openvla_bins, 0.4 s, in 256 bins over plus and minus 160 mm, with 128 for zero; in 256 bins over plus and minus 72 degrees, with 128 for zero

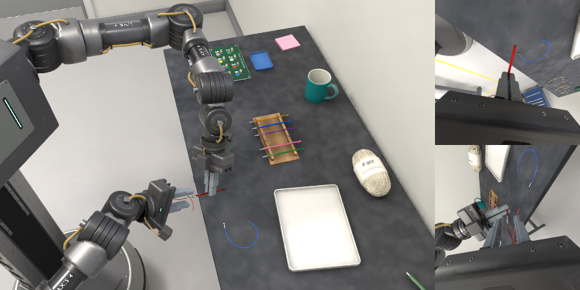R -81 136 1084, 65 -6 75, -30 89 33, 28. L -19 124 1153, -6 93 36, 74 29 -61, 3. Camera 1081, -3 -62 -78

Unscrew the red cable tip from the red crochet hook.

129 128 129 128 128 129 0 128 128 128 128 128 128 0
